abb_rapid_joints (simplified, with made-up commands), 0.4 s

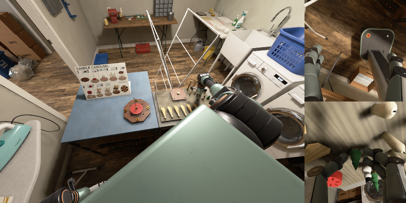R joints 6 53 44 48 -73 25, 293 -719 850, -16 -10 -98, 50 -86 0, 30, tips 0 -24 146, 12 23 146, -12 23 146. L joints -35 5 138 2 -102 92, 225 255 924, 0 4 -100, -3 -100 -4, 126, tips 0 75 145, 12 -74 147, -12 -74 147. Torso joints 846. Base. Camera 108 -46 1597, 45 -35 -82, -61 -79 0
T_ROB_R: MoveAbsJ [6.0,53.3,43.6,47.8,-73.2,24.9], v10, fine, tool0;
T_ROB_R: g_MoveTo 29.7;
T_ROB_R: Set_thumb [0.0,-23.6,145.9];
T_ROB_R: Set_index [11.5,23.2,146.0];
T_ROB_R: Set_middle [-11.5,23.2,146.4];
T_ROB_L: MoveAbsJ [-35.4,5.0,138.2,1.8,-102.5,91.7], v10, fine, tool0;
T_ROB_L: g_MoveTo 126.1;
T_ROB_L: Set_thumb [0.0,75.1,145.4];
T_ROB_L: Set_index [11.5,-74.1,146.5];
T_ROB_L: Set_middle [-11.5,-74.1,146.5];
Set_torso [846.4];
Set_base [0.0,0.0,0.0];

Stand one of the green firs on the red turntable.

T_ROB_R: MoveAbsJ [6.0,53.4,43.7,47.8,-73.2,25.0], v10, fine, tool0;
T_ROB_R: g_MoveTo 15.3;
T_ROB_R: Set_thumb [0.0,-16.0,145.4];
T_ROB_R: Set_index [11.5,17.8,146.0];
T_ROB_R: Set_middle [-11.5,15.2,146.4];
